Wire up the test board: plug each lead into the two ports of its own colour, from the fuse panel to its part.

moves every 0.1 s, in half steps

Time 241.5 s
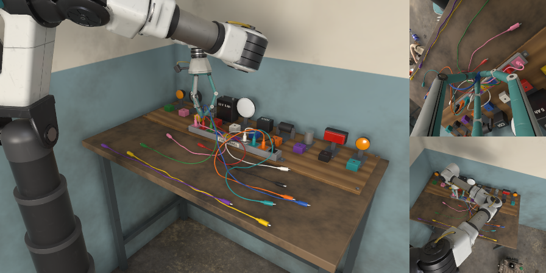C527 R500616526506597477543519588006t500492697i511507698m493503698e524542453

R577508559469526471500e443472613
R563512551470526469500e436466614
R551516544471524472500e427470608
R538522534479518478500e434478587
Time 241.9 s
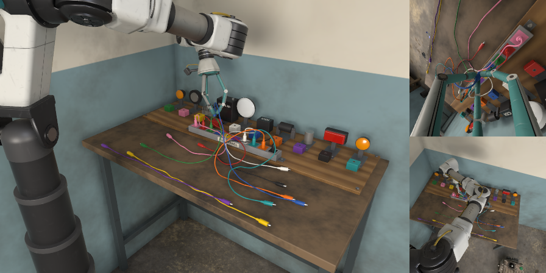C527 R511618533515590458558526577006t500492697i511507698m493503698e514538471

R528524525e450488561
R518520514497506492500t500517493i474484487m526487487
R509510504500502496500t500512496i479487491m521490491
hold
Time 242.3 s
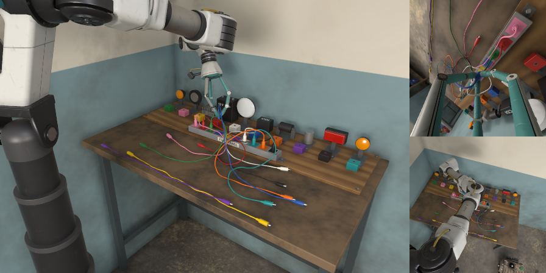C527 R514621535517587455562526574007t500491698i511506698m493504698e508536478

hold
R496498498t500513495i479488490
hold
hold
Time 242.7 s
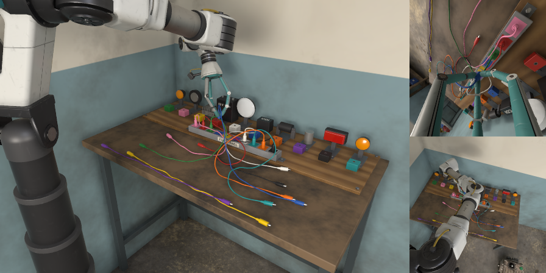C527 R514621536518587455562526574007t500491698i511506698m493504698e508536478

hold
R498486499
R499474502
R501468503t500512496i480489491m519490492
